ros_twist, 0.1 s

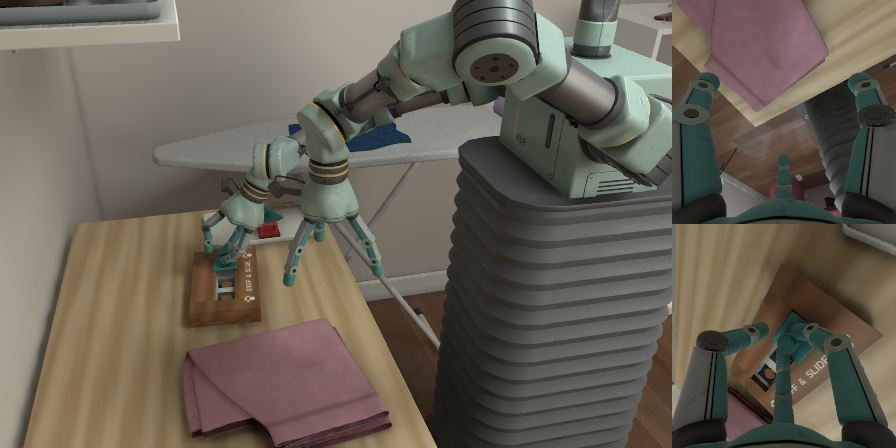R 679 -217 853, 48 -3 -88, -88 3 -48, 27, tips 0 -28 146, 17 8 149, -16 8 148. L 510 117 1019, 0 0 -100, 0 -100 0, 142, tips 0 82 147, 71 -41 147, -71 -41 147. Base. Camera 683 968 1568, -19 -85 -49, -98 21 1

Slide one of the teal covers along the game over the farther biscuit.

right_twist: {linear: {x: 0.012, y: -0.004, z: -0.008}, angular: {x: 0.00, y: 0.00, z: 0.00}}
right_gripper: {position: 0.012}
right_thumb: {thumb_x: 0.000, thumb_y: 0.000, thumb_z: 0.000}
right_index: {index_x: 0.000, index_y: 0.000, index_z: 0.000}
right_middle: {middle_x: 0.000, middle_y: 0.000, middle_z: 0.000}
left_twist: {linear: {x: 0.000, y: 0.000, z: 0.000}, angular: {x: 0.00, y: 0.00, z: 0.00}}
left_gripper: {position: 0.142}
left_thumb: {thumb_x: 0.000, thumb_y: 0.000, thumb_z: 0.000}
left_index: {index_x: 0.000, index_y: 0.000, index_z: 0.000}
left_middle: {middle_x: 0.000, middle_y: 0.000, middle_z: 0.000}
cmd_vel: {linear: {x: 0.000, y: 0.000}, angular: {z: 0.00}}
